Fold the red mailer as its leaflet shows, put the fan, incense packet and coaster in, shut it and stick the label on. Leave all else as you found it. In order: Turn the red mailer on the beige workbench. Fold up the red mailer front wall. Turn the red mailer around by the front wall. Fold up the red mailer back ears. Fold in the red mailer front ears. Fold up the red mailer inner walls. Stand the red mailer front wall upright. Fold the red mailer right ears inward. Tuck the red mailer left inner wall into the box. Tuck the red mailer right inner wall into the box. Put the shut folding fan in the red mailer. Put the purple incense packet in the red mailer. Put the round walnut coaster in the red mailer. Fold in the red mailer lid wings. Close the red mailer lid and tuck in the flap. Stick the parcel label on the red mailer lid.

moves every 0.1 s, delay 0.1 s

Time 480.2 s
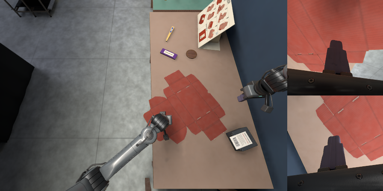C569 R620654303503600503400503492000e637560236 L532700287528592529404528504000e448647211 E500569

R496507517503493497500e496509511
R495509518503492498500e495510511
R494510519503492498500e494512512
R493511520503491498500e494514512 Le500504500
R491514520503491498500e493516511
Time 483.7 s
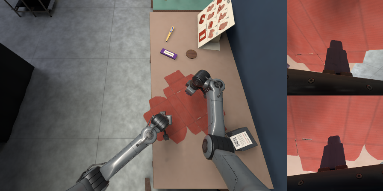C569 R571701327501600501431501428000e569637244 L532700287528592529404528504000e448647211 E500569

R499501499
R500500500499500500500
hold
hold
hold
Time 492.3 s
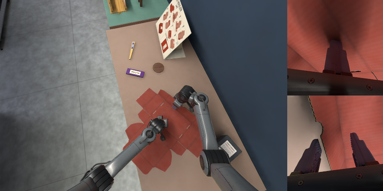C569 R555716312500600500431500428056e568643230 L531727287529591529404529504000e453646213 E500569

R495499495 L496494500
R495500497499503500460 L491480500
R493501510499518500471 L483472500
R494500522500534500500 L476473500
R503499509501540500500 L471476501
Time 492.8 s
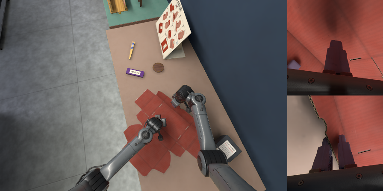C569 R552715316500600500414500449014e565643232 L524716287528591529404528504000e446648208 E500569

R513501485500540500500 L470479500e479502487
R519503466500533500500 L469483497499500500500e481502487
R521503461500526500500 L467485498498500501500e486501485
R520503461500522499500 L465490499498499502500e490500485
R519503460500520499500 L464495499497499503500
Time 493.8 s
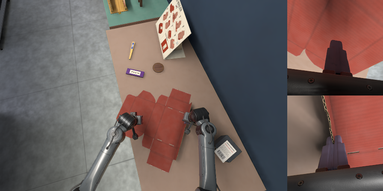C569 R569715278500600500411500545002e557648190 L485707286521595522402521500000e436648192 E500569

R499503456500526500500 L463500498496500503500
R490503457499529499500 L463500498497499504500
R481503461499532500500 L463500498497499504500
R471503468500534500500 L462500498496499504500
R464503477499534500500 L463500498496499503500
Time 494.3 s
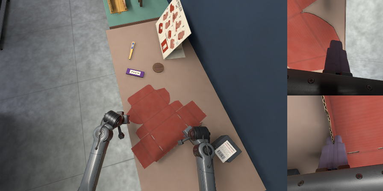C569 R562715257500600501451500587002e557642168 L465706284514598515401515497000e440647188 E500569

R458503487499532500500 L463500499497499503500
R456503494499530501500 L463500499497499504500
R455503501500529501500 L463499499496500504500
R455503506500529501500 L463499498496500503500
R456503511499530501500 L463500498497499503500
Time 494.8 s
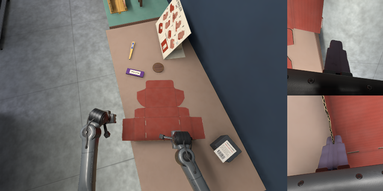C569 R541715254501600501504499600002e568642170 L446706284509599509401510496000e443647189 E500569

R458503513499532501500 L462500498497499504500
R466503512500537502500 L462500499496499504500
R479503509500541502500 L462500498496499504500
R501503502500542502500e484501497 L463500497496499504500
R517503495500541502500 L465499497497499503500
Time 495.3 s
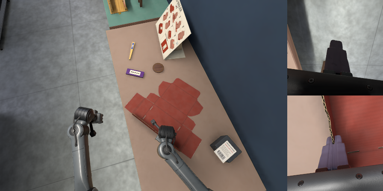C569 R526715261502600500568499573002e567647187 L425706282502600503400503494000e443648193 E500569

R516503493500525502500 L480500497498500502500
R506503495501508501500
L499500500
hold
hold
hold
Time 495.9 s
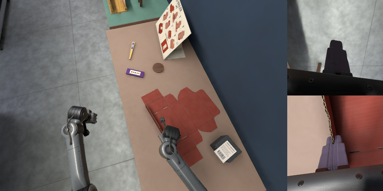C569 R531715259501600499587499549002e566647184 L418706282500600500400500493000e440648196 E500569

hold
L500501498
hold
hold
hold
R499503499500500501514
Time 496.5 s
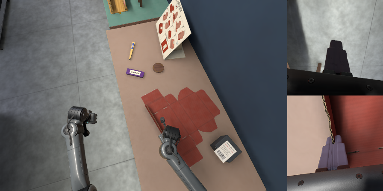C569 R531715259501600500587499549002e565647184 L418706282500600500400500493000e440648196 E500569

hold
hold
hold
hold
hold
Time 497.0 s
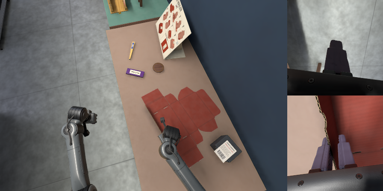C569 R531716259500600500587500549016e564646183 L418706282500600500400500493000e440648196 E500569

R498489499
R492470497
R493469496 L501500500
R498485497
hold
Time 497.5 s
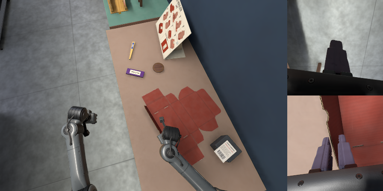C569 R528706258500600500587499549016e577646191 L418706282500600500400500493000e440648196 E500569

hold
hold
R501498501e499498498 L501498501
R500492500e499491498 L500492500e501492502
R499484500e500484499 L500484500e501484502
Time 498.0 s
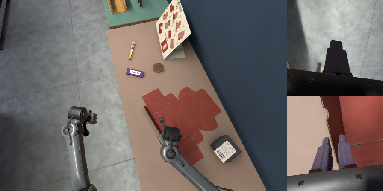C569 R528706258500600500587500549016e577645190 L418706282500600500400500493000e441648196 E500569

R500477500e503480502 L500478500e502480501
R500474500e506479505 L500474500e503479500
R500478500e502480502 L500478500e501480500
R501481500e499480500 L500481500e500480500
R500483499e497480498 L499483500e498480500
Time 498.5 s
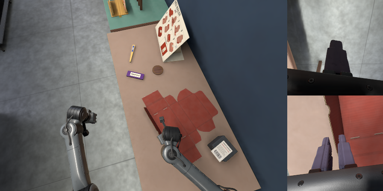C569 R528704258500600500587500549016e579645192 L418705282500600500400500493000e441647196 E500569

R500488500e492482494 L500488500e496481499
Le497490499
hold
R500500500
hold
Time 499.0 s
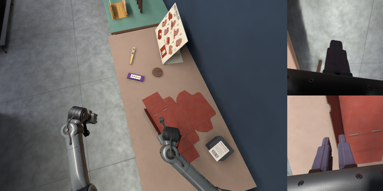C569 R528706258500600500587500549016e576646190 L418707282500600500400500493000e440648196 E500569

hold
B500500499
L500499500 B501501494
B503503486
B505506478
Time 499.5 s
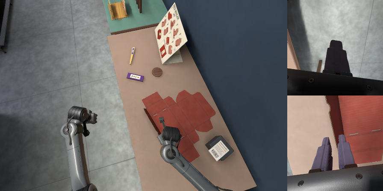C569 R528706258500600500587500549016e576646190 L418706282500600500400500493000e440648197 E500569

B507508469
B508509461
B510510453
B512512447
B514514441
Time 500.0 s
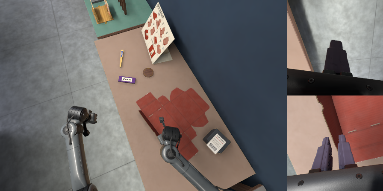C569 R528706258500600500587500549016e576646189 L418706282500600500400500493000e440648198 E500569

B515515435
B516516430
B517516427
B517517424
B518517422
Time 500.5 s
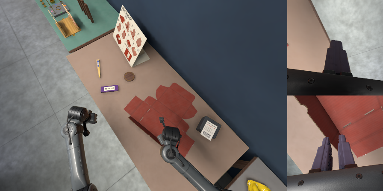C569 R528706258500600500587500549016e575646188 L418706282500600500400500493000e440648199 E500569

B518517420
B518517420
B518518422
B518518424
B517516426
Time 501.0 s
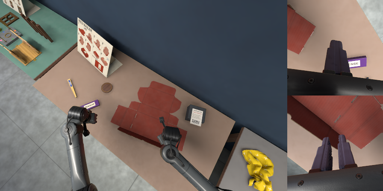C569 R528706258500600500587500549016e576646190 L418706282500600500400500493000e440648196 E500569

B516515429
B515515434
B514514439
B513512446
B511511452
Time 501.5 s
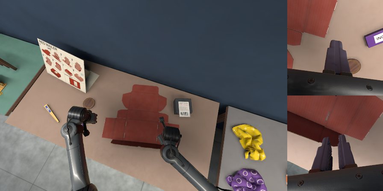C569 R528706258500600500587500549016e577646190 L418706282500600500400500493000e440648196 E500569

B509509459
B507508467
B505506476
B503504484
B502501493
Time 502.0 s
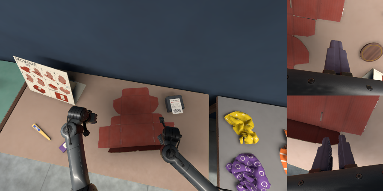C569 R528706258500600500587500549016e576646190 L418706282500600500400500493000e440648197 E500569

hold
hold
hold
hold
hold
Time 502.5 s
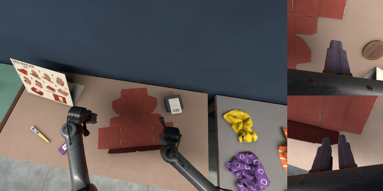C569 R528706258500600500587500549016e577646190 L418706282500600500400500493000e440648196 E500569

R496507499500481500484 L502508501
R492514497500461500500 L504516502
R491516495500455500500 L503518502
R492516497500456500500 L504518503
R492516498500456500500 L505518504
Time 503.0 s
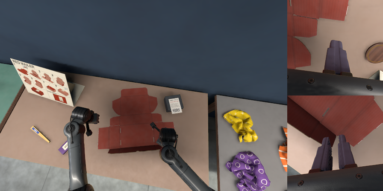C569 R525712256501600499548500588010e572646186 L419713283500600500400500493000e437649196 E500569

R491515497500455501500 L504517503
R491515497500455501500 L504517502
R492516499501455501500 L505518502
R498515506501456500500 L504518503
R503515514500456500500 L504518504500499500500
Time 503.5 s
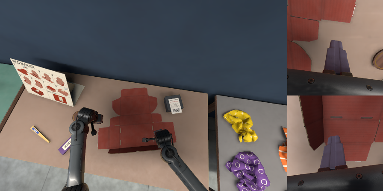C569 R521721256500600500464500593000e569646182 L422723284500600500400500493000e431649197 E500569

R512513529500456500500 L505517504
R520511541500457500500 L504517503
R524511546500457500500 L505518503
R523512546500457500500e497504540 L505518503
R522514546500460500500e503501547 L504517503
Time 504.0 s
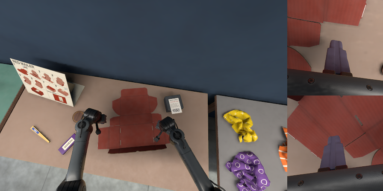C569 R530728275500600500406500535000e565648193 L424733286500600500400500492000e427648201 E500569

R521518544500465500500 L504517503
R513529539500479500500 L505518503
R506536531500493500500 L504517503
R502527517 L501514501
R501515504500500500500 L500510500
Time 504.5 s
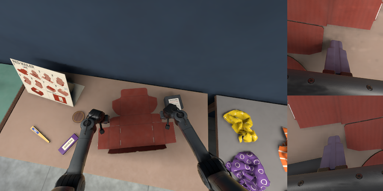C569 R537743296500600500400500492000e566646220 L427743287500600500400500492000e426648206 E500569

R501510498 L501509498
R500508499 L501509499
R500505501 L500505501
hold
hold
R495502501 L503502502
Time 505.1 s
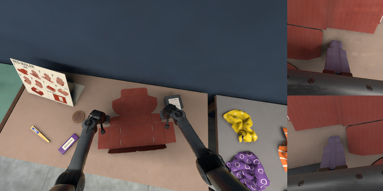C569 R537746296500600500400500492000e565645225 L427746287500600500400500492000e425648209 E500569

R490501501 L507502502
R486501501 L512501503
R489501499 L515501503
R493501499 L512501501500500499500
R494500499 L506499499
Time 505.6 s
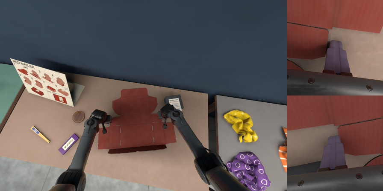C569 R534746296501600500400501492000e563645225 L430746288499600500400499492000e426648209 E500569

R494494498 L506494499
R493488498 L506488500
R491483499 L508484501
R489480500 L510481501
R487480499 L513480501
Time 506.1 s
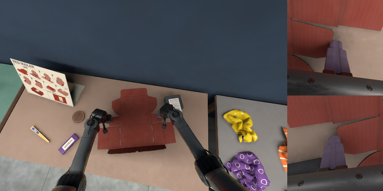C569 R532741296502600500400502493000e563646222 L431741288499600500400499492000e427648206 E500569

R487483499 L513483500
R497494500 L503494499
R509507500 L491507498
R515517500500500501500 L486517498
R513521501 L488521499
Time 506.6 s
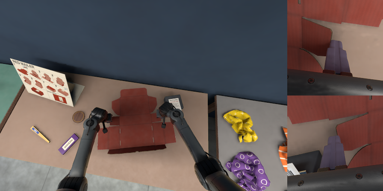C569 R532738296501600500400500492000e564646221 L431738288500600500400500492000e427648205 E500569

R504520501 L496520500
R496515500 L503515501
R490500499 L510500501
R485484499 L515485501
R482477498 L518477501
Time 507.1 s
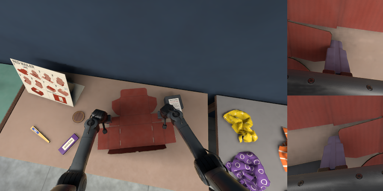C569 R532743296501600500400501492000e563646223 L431743288500600500400500492000e427648207 E500569

R479476498 L521477501
R475480498 L525481501
R473486498 L528486501
R471492497 L529491501
R471495497 L529495502
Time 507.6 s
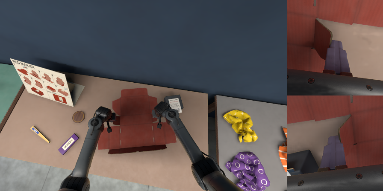C569 R520732295500600500400500492000e558647220 L443732289500600500400500492000e431649204 E500569

R472502498 L529502502
R473508498 L527509502
R476514498 L524515502
R479519498 L521519502
R484523499 L516523501
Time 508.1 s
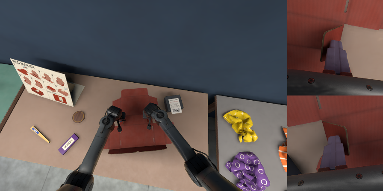C569 R506737294500600500400500492000e551645226 L458737290500600500400500492000e434648210 E500569

R488523499 L512523501
R493514499 L507515500
hold
hold
R507484499500502501540 L493483498500498499540
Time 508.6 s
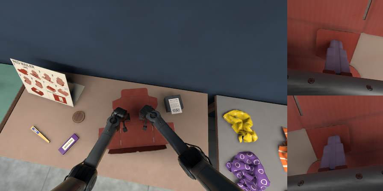C569 R501744294500600500400500492000e547643230 L462744290500600500400500492000e436648214 E500569

R515465498500504501500 L485464496500495499500
R523460493500510500500 L479460490500490500500
R525464487500518500500 L478464484500483501500
R524475475500526500500 L480474472500474500500
R523486464499532499500 L484485460500468500500
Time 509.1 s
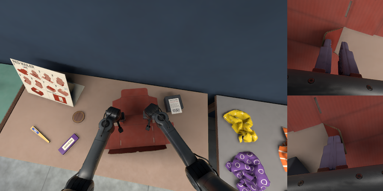C569 R511727290499600501401499513013e556648211 L453727285500600500404500471032e434649197 E500569

R521494456499535499500 L487494453499465500500
R519498455500537500500 L489498454500464500500
R517499456500537500500 L490499454500463501500
R516499456500536500500 L490500453499463501500
R516500456500535500500e518492461 L490500454500464500500
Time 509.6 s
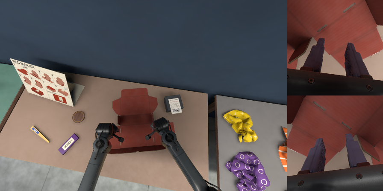C569 R520724268500600500427500568040e563648191 L447724262500600500439500421040e435645176 E500569

R518500456500536500500 L491500454500465500500e514482460
R518500456500536500500 L492500454500465500500
R514500459499533500500 L491500458500467500500
R509500475499520499500 L495500474499480500500
L498500493500494501500
